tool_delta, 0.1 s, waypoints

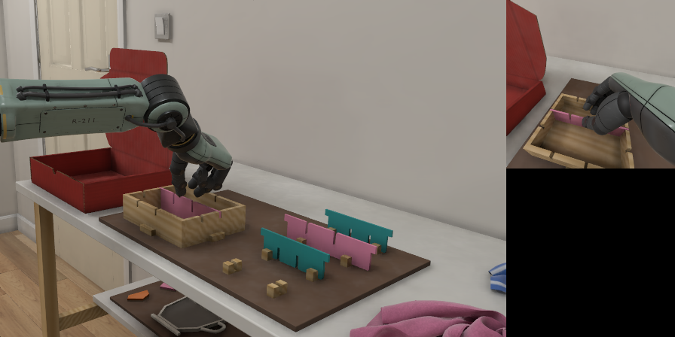R -114 290 1007, -28 87 41, 78 -4 62, 13, tips 19 40 149, 30 72 150, 8 72 150, -14 50 74. Camera 375, 1 24 97, 100 -3 0

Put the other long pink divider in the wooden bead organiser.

R445532457499464495503t500499500i500502500m500501500r500499504
